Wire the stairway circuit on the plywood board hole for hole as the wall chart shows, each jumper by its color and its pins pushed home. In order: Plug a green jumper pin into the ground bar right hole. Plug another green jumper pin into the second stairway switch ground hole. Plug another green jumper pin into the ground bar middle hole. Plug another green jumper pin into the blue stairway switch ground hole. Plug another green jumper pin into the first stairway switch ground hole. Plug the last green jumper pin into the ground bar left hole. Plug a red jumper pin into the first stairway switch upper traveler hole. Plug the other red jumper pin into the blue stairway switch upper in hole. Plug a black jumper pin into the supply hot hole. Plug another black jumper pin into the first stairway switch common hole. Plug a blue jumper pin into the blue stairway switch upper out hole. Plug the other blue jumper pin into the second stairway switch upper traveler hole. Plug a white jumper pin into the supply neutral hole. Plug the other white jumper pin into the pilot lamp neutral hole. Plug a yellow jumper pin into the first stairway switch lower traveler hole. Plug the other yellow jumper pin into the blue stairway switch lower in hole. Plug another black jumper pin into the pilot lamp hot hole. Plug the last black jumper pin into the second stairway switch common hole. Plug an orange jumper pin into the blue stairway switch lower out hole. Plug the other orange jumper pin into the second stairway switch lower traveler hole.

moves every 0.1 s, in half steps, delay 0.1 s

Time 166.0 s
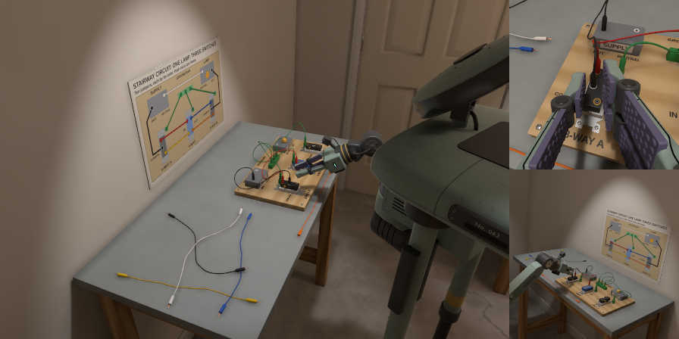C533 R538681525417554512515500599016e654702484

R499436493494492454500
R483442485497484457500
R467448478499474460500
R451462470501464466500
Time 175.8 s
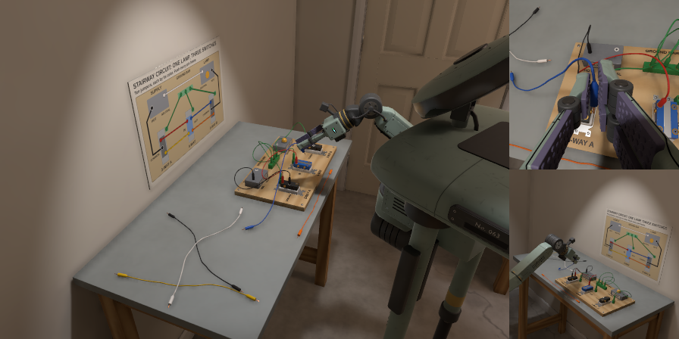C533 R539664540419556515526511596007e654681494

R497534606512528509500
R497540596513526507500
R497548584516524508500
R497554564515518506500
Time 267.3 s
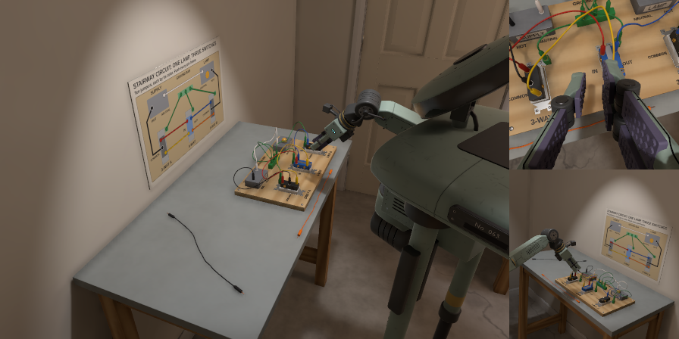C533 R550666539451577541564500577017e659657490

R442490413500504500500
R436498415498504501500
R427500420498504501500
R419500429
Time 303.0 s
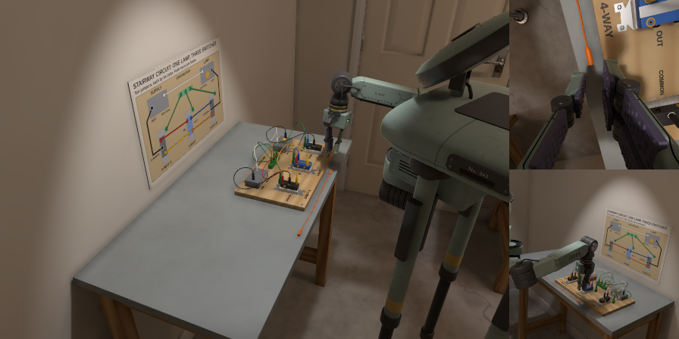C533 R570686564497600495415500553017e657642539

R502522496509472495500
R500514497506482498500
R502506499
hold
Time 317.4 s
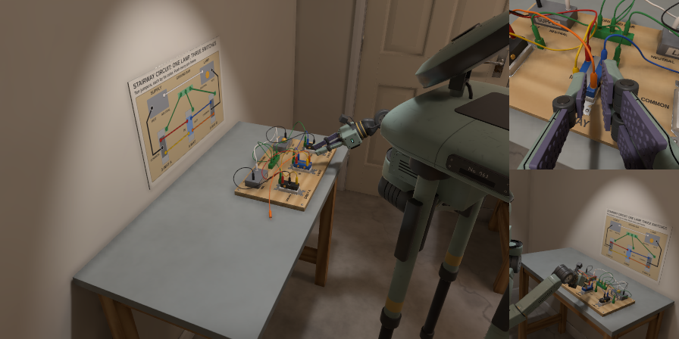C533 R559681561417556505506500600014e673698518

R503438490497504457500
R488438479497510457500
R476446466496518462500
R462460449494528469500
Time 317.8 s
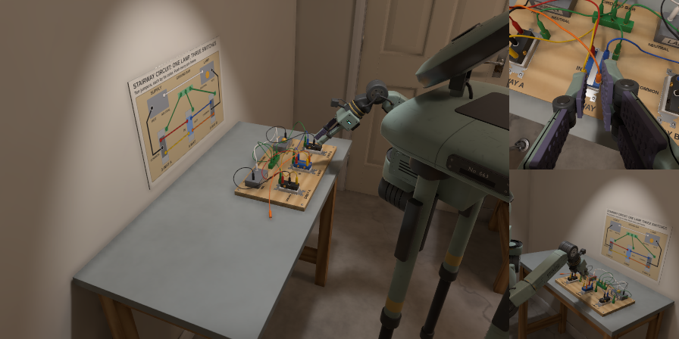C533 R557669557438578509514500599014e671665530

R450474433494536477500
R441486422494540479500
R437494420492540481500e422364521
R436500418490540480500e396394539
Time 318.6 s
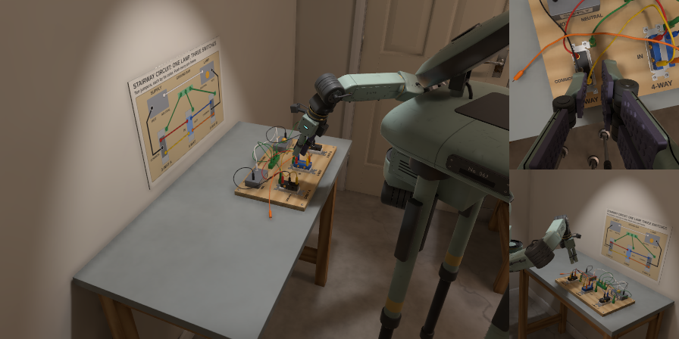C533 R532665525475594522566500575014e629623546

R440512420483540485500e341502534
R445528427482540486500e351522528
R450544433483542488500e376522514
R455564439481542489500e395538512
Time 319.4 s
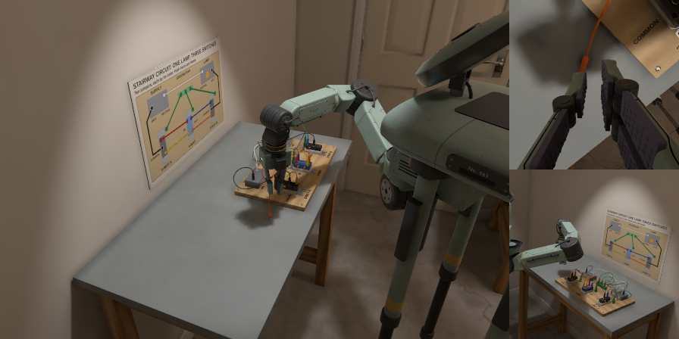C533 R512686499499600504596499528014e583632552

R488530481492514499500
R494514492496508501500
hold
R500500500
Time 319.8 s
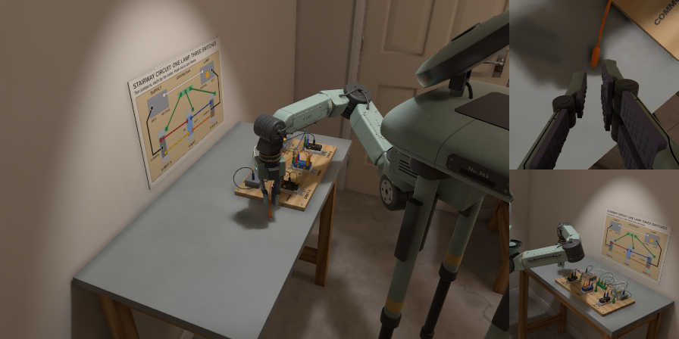C533 R511690497500600500598500521014e581634552

hold
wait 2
R499508506500504500500
R499518511500510500500
R499534518500516500500
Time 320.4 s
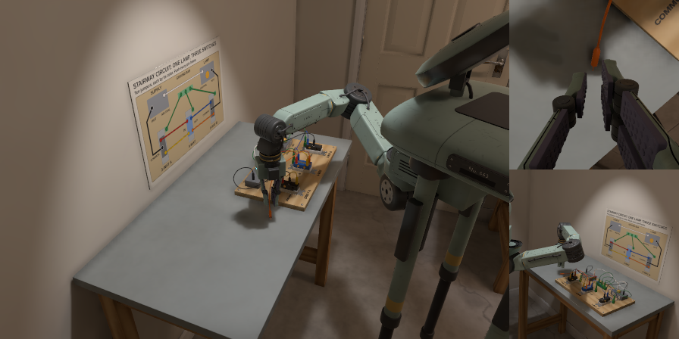C533 R510691497500600500598500519014e582634553

R500546523500520500500
R500550520500520500500
R500544516500514500500
R500534510500508500500
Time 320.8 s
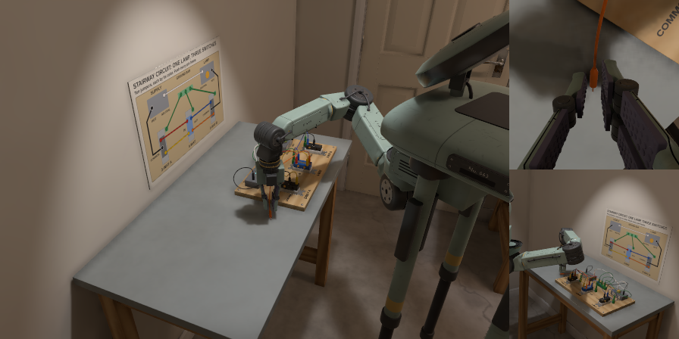C533 R510700501500600500600500506014e584637554

R499524506
R500516500
R500510500
hold
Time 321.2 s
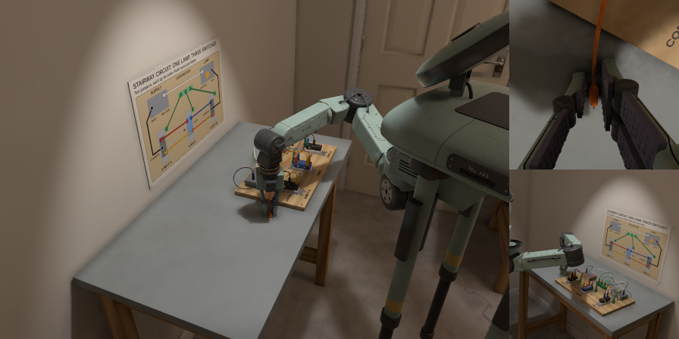C533 R510705502500600500600500504014e584639555

R500502500500500500493
R500502500500500500493
R500502500500500500493
R500502500500500500491
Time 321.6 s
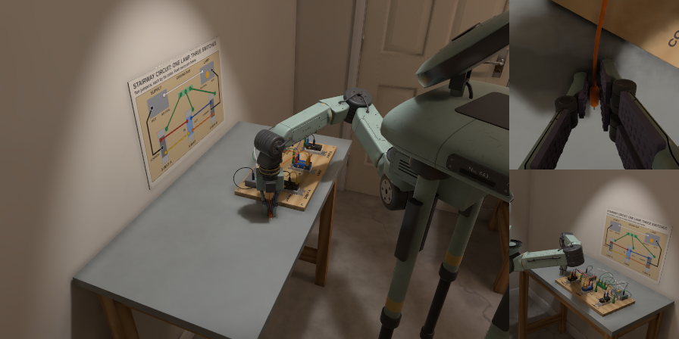C533 R510705502500600500600500504008e584639555

hold
hold
R500500500
R500492500
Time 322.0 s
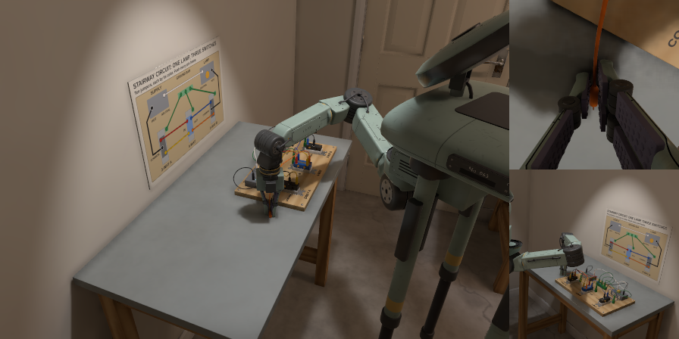C533 R510705502500600500600500504007e584639555

R500480500
R500464500
R500456500
R500460500
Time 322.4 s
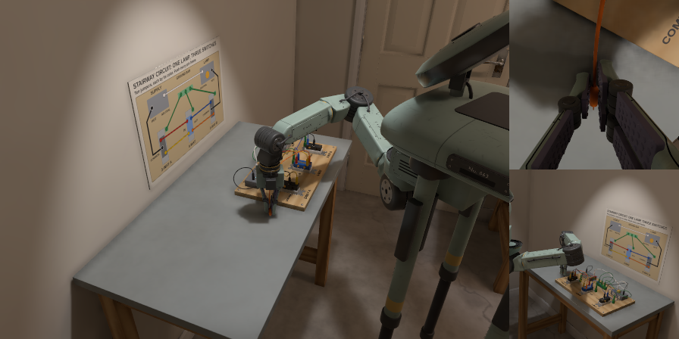C533 R510700502500600500600500504007e585636554

R500472500e502496499
R498484501
hold
hold
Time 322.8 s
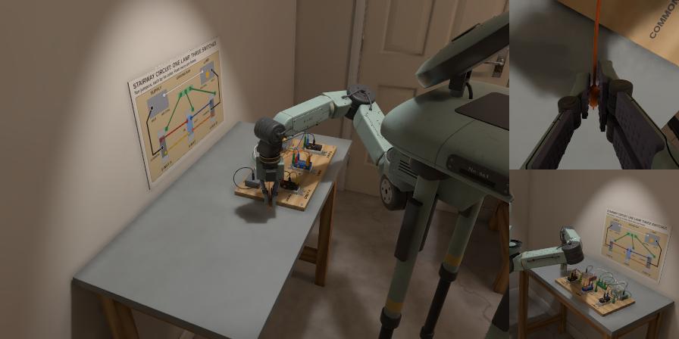C533 R510695502500600500600500504007e585635554

hold
hold
R505490506503496500500
R507476515506494501500
R511456527511488501500
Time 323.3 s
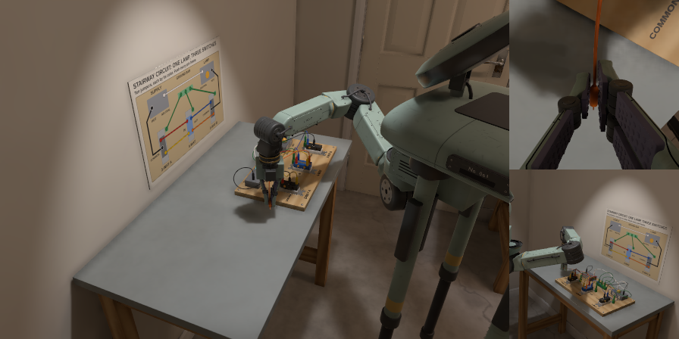C533 R511693503500600501600500506007e586634553

R517440538516484500500
R522426551520480502500
R527420563522478503500
R531426572524476504500
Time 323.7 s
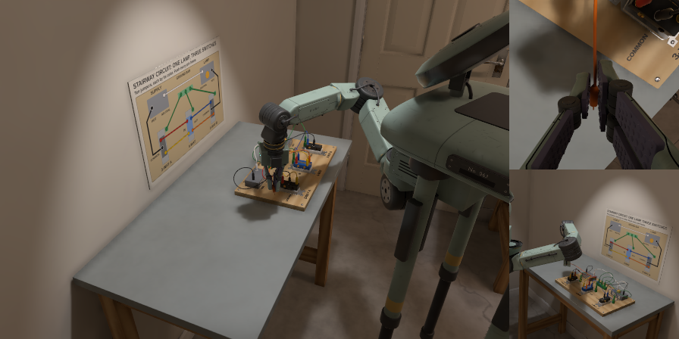C533 R515680512497599513598501518007e594626552

R533434578525476506500e567492501
R538442587523476507500
R540448593523476507500
R540452596525476509500
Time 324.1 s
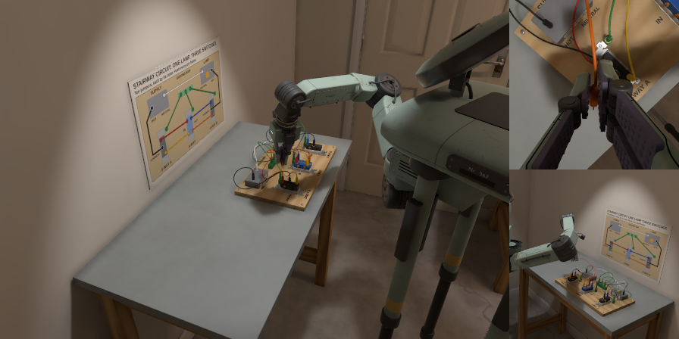C533 R522666529489595528594501535007e610627552

R540452596523476510500
R542452595521476511500
R540454593521476511500
R540458593523476513500
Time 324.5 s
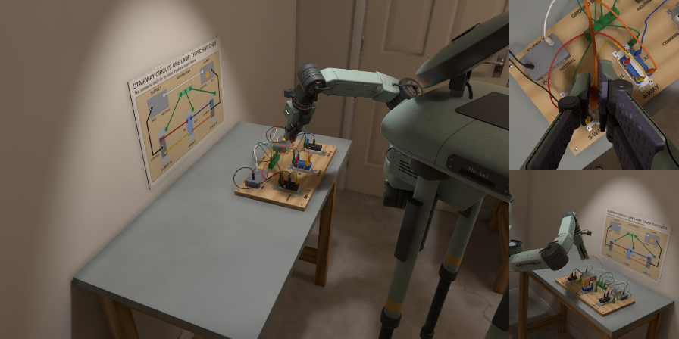C533 R531656549476589539586501551007e629633551

R542464595521476514500
R542478595520476515500
R543494596520476515500e569592491
R542512595519476518500e570608486
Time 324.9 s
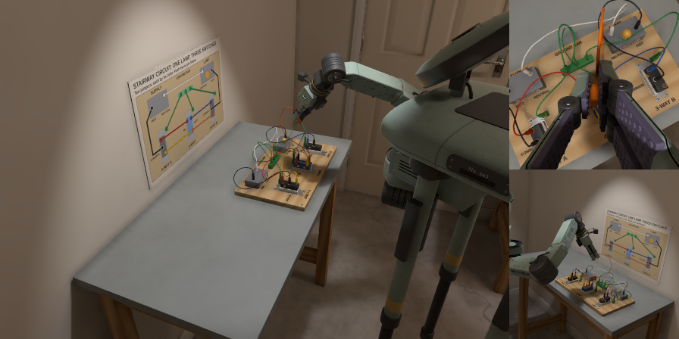C533 R539650569460579546575500566007e644648549

R543526593518476519500e565616479
R546536591518474519500
R547544585516474518500
R546554568515476519500
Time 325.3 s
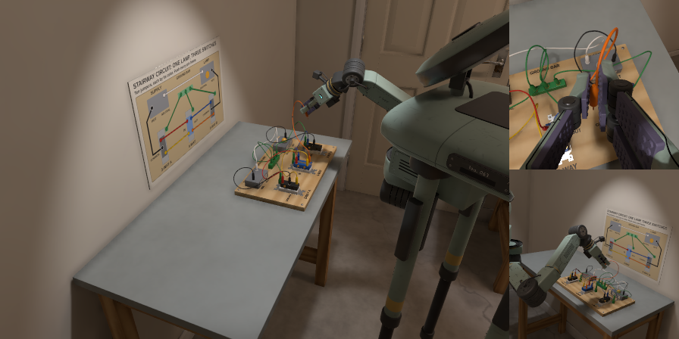C533 R549656588441567546562501579007e656673543

R545560544513478520500
R546572517513478520500
R544578498512478519500
R535574490508482514500
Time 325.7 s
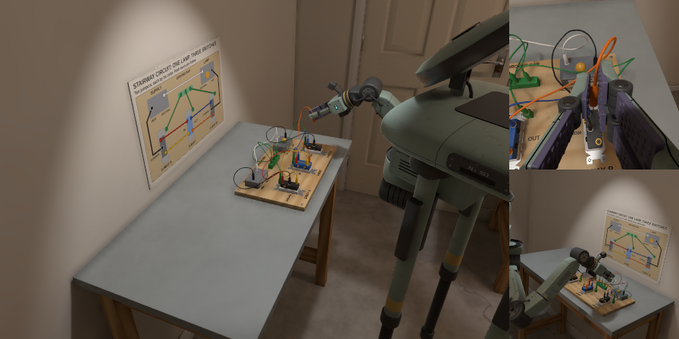C533 R559669596426553541548500588007e661699530

R524568489505486509500
R514552492502492506500
R508540497
R503526500
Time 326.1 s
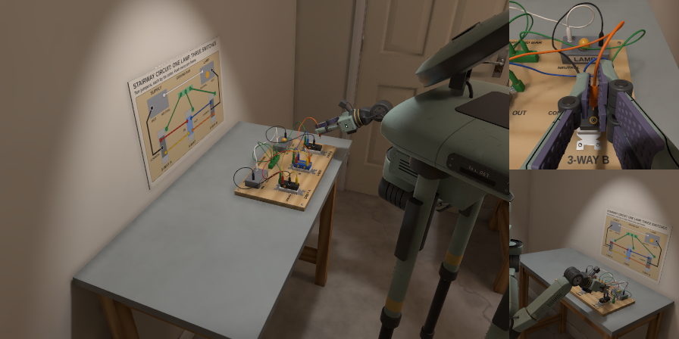C533 R563682594419546536540500591007e661713521

R500516500
hold
hold
hold
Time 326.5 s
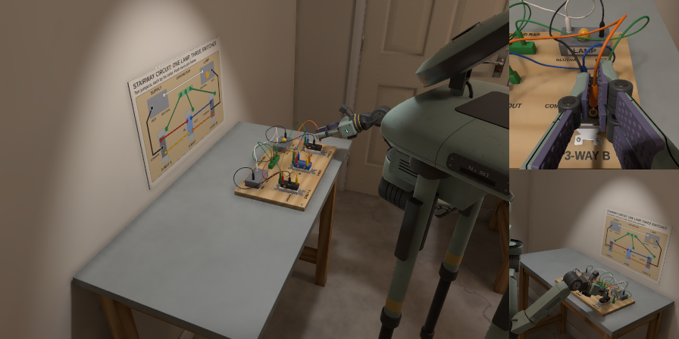C533 R563685594419546536540500591007e660714520

R502504499
R502508499
R500510500
R496510501
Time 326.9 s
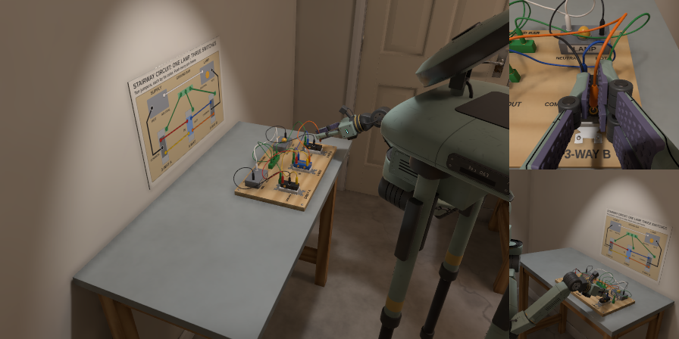C533 R564686594419546536540500592007e660715519

R497510502
R497508502
R498506501
R498506501
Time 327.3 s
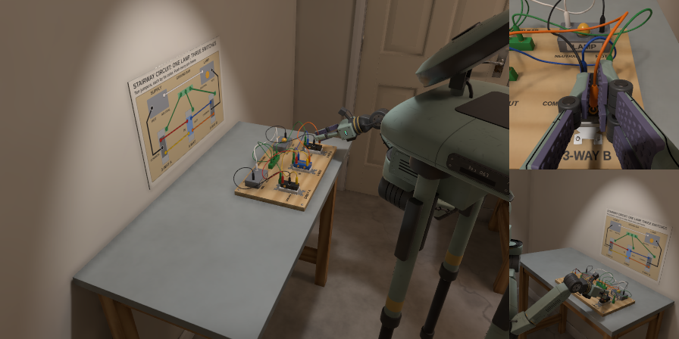C533 R563688594419546536540500591007e660716519

hold
hold
R500506500
R503506498
R503506498
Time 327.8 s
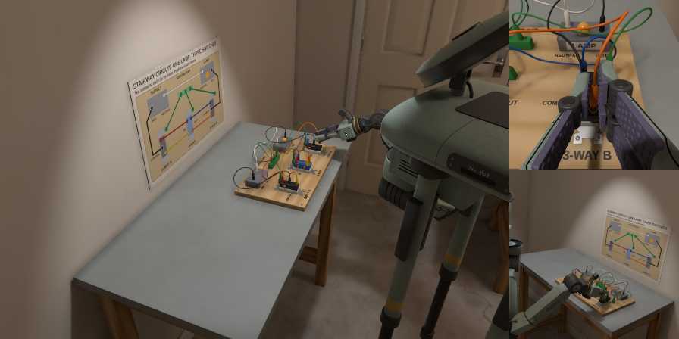C533 R563688594419546536540500591007e660716518

R506508498
R506512498
R503516498
R503520498
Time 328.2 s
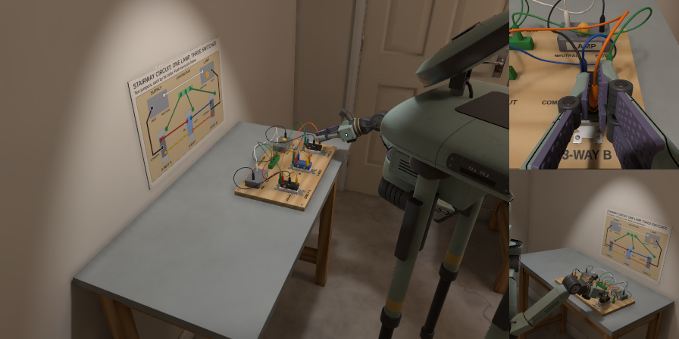C533 R563689594418544537541499591007e659718517

R503526498
R502528499
R500530500
hold
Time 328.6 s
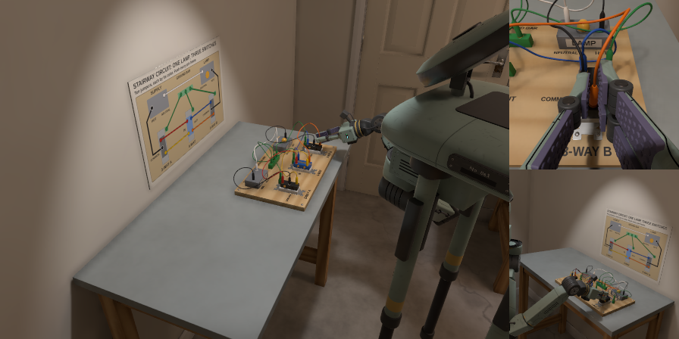C533 R564690593418544537541499591007e659719516

hold
hold
R500510500
R500502500496500495510
R500500500496500495507
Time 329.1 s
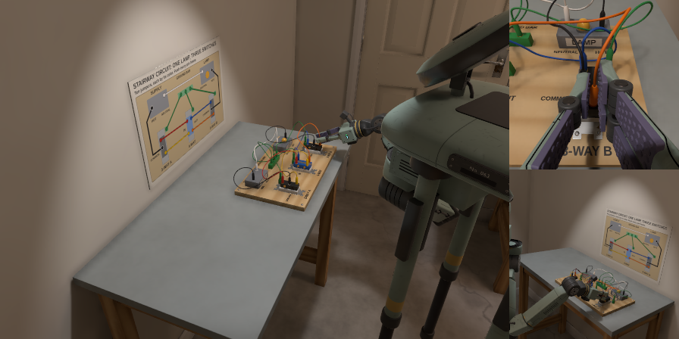C533 R564690593418545537540499591007e659719516

hold
hold
hold
R506498498
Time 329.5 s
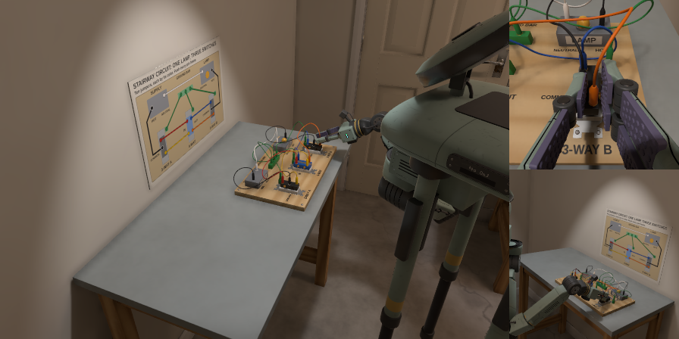C533 R564690593419546536541500591014e660718517

R512494496
R521486491
R529484488
R529484488
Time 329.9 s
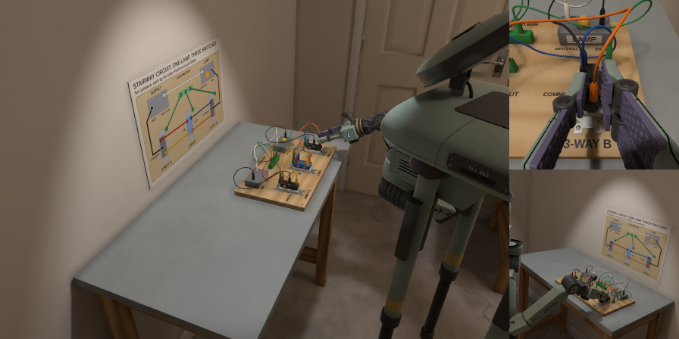C533 R567688592419546536541500591014e662717515

R523488490
R524482489
R533470487
R539452485
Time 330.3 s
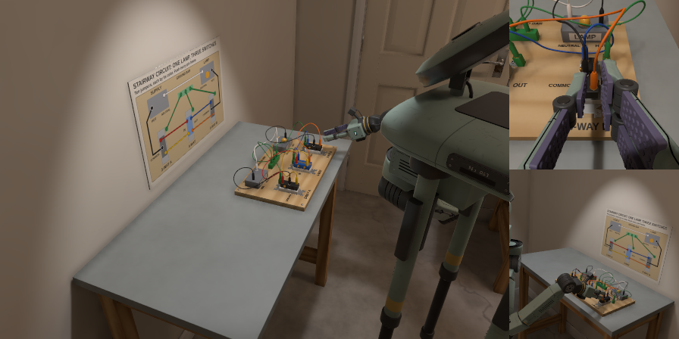C533 R573685590419546536541500591014e664715513

R536438484500498500540
R530426486500498500540
R525418490500500500540
R519422492500500500540
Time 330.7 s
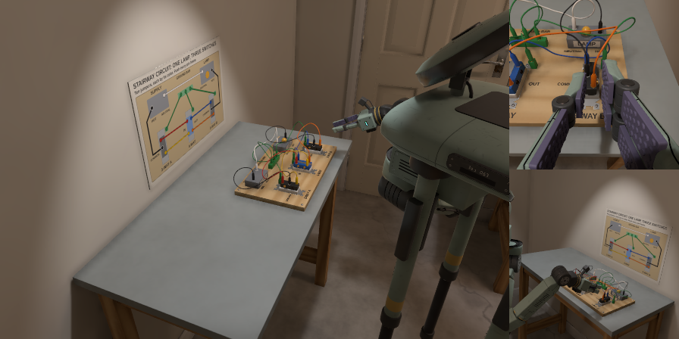C533 R580671586419546536540500592021e670705516

R515432493498500501540
R509452495498500501540
R506468498501500502540
R504484499501500502540
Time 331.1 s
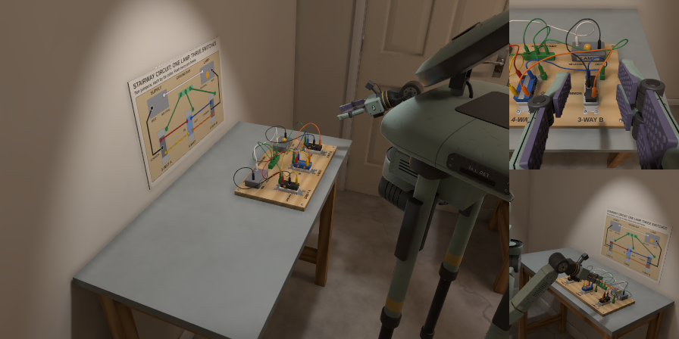C533 R583658585419547535540500592056e672697519

R502496499500500500540
R500502500500500500540
R498502501500500500540
R500500500500500500533
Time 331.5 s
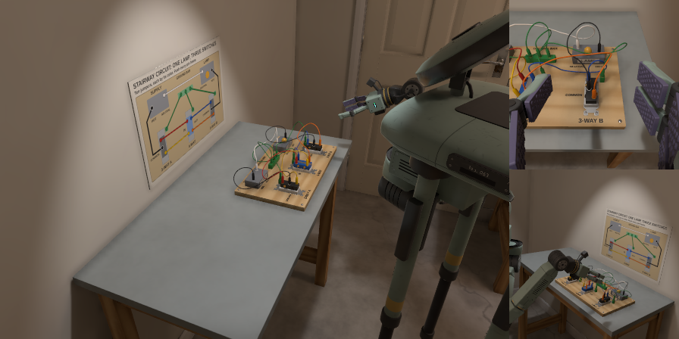C533 R583657585419546536540500592091e672697519

hold
hold
hold
hold
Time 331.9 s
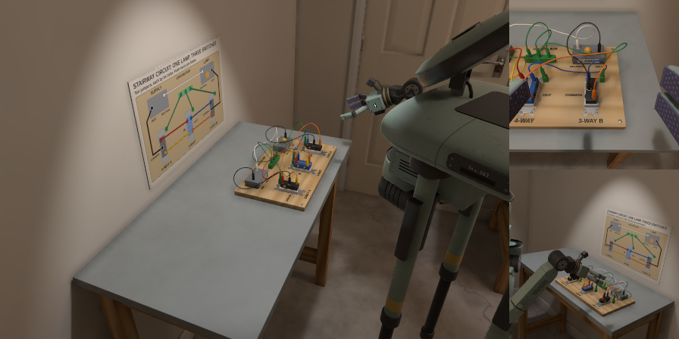C533 R583657585419546536540500592120e673696519

hold
hold
hold
hold
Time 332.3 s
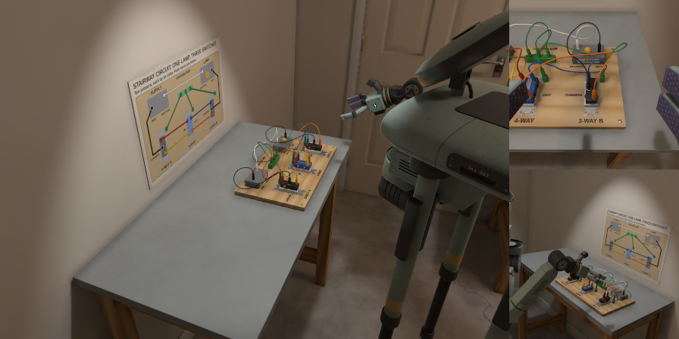C533 R583657585419546536540500592120e673696519

hold
hold
hold
hold
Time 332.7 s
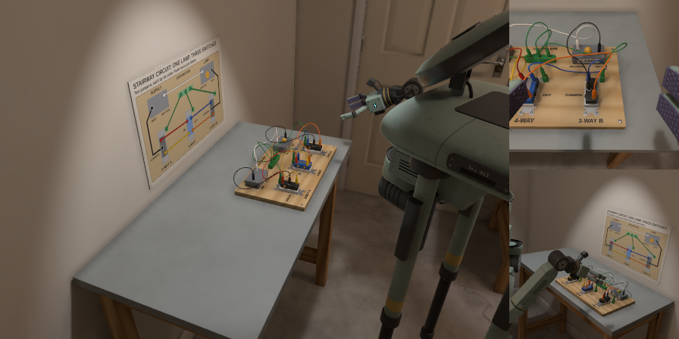C533 R583657585419546536540500592120e673696519

done
